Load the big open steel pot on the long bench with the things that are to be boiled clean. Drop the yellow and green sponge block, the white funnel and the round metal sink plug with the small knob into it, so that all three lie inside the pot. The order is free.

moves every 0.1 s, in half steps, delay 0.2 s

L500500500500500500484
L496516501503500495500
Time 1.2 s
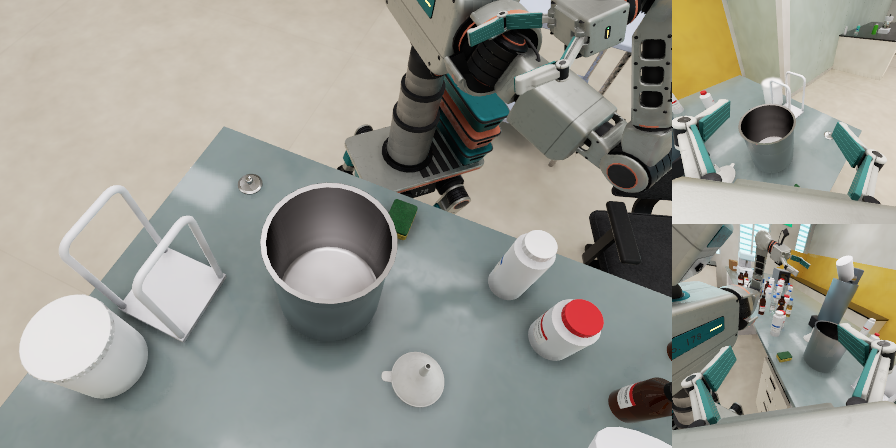C560 R487627512559515421432458440144e459692601 L560612386408529473480523595144e650669382

L488538504507498484500
L478570505514496473500
L468596505518496462500
L461616503521498460500e499486498
L456630500522500457500
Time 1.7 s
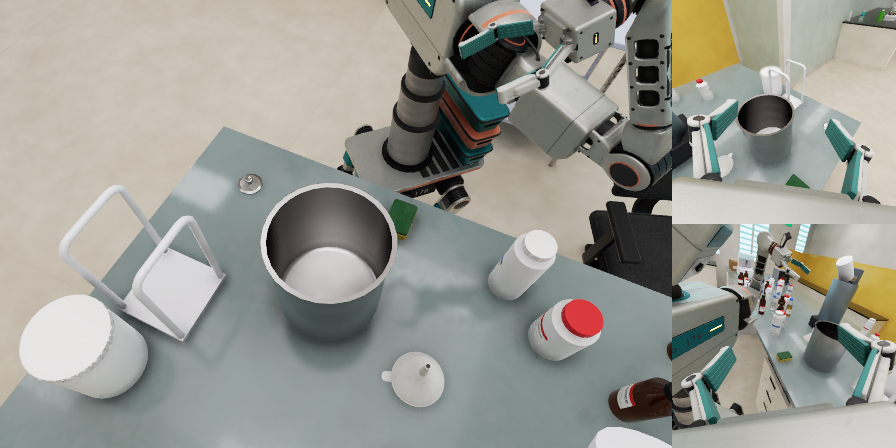C560 R487627512559515421432458440144e459692601 L557621386413542474481520596128e651667383

L455638495520502461500
L457640494520506464500
L464642493516510469500
L471642495513514474500e523520520
L482644497511516481500e535528531
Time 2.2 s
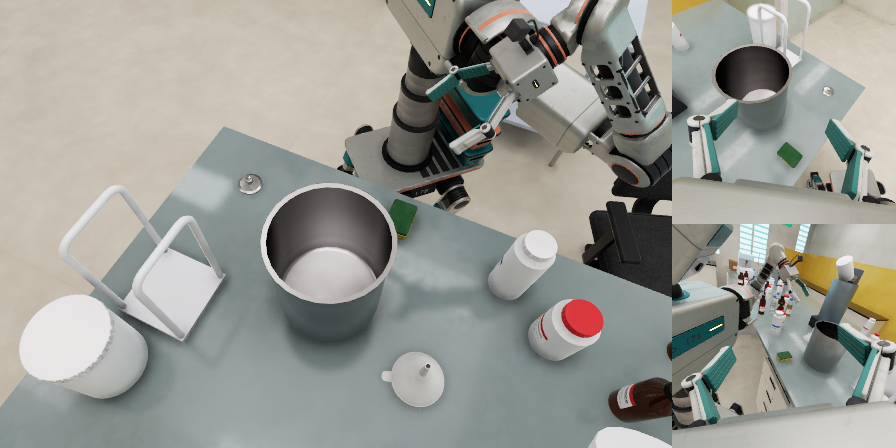C560 R487627512559515421432458440144e459692601 L548650386428568484488510599128e652666384

Re500502500 L490646500510520484500e539534538
L501644504508522488500e547534549
L510644510507526489500e547534552
L517644515504528492500e548532556
L522642518502528493500e544526557
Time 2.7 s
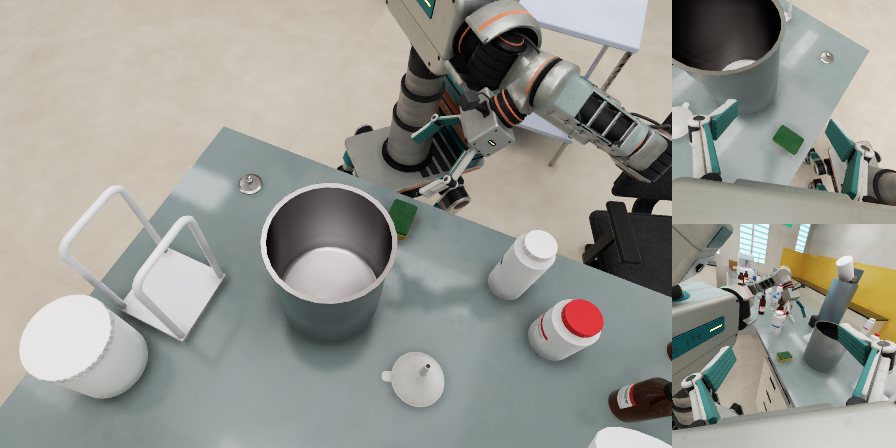C560 R487627512559515421432458440144e459692601 L545678385435576497501504600128e658671390

L523642522503530495500e536522551
L523640525502530493500e527516540
L517636525502530493500e513508523
L508628522501528492500e504502505
L501612520501526492500
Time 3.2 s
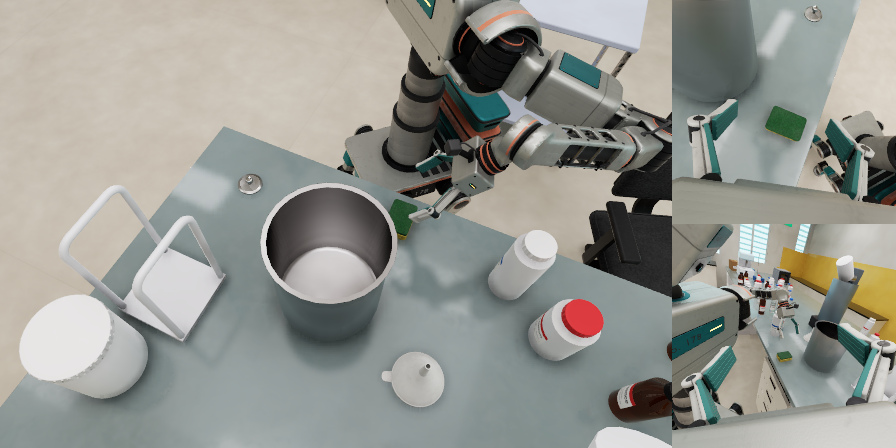C560 R487627512559516421432458440144e459692601 L549708390440579513523501597128e667677401

L495592517498522491500
L493564511498514494500
hold
L498512501499502498500
hold
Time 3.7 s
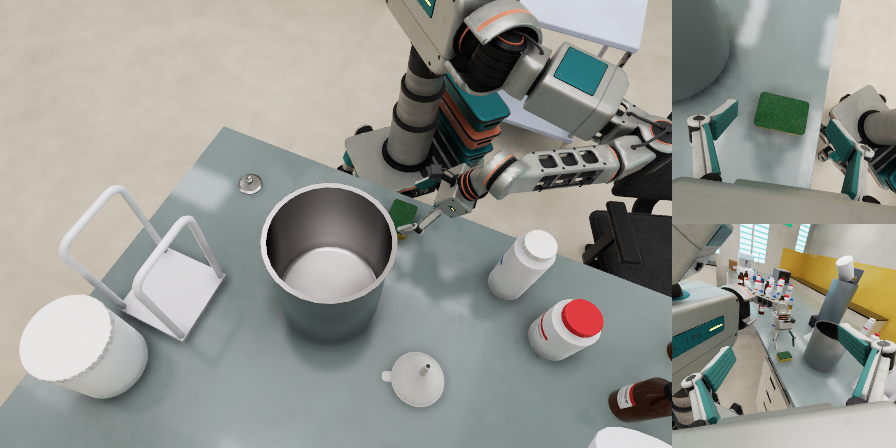C560 R487627512559516421432458440144e459692601 L549729393447582522539500592128e666676399

hold
hold
L494518502
L489538506e490510490
L483554508
